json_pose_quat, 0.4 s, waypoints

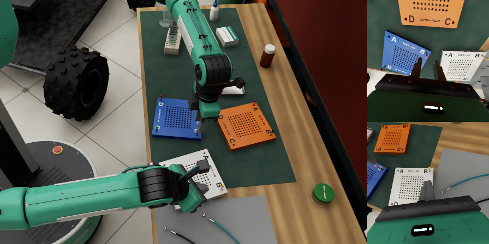R 739 190 931, 22 63 -75, 94 -34 -1, 0. L 612 350 944, -5 -7 -100, 76 -65 0, 30. Camera 926 -186 1756, -35 50 -80, 79 62 4
{"right": {"position": [0.739, 0.190, 0.931], "rotation": [0.207, -0.765, -0.538, -0.287], "gripper": 0.000}, "left": {"position": [0.612, 0.350, 0.944], "rotation": [0.019, 0.908, 0.417, -0.038], "gripper": 0.030}}

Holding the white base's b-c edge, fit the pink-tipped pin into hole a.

{"right": {"position": [0.740, 0.190, 0.930], "rotation": [0.209, -0.764, -0.537, -0.290]}, "left": {"position": [0.609, 0.352, 0.928], "rotation": [0.017, 0.908, 0.416, -0.040]}}
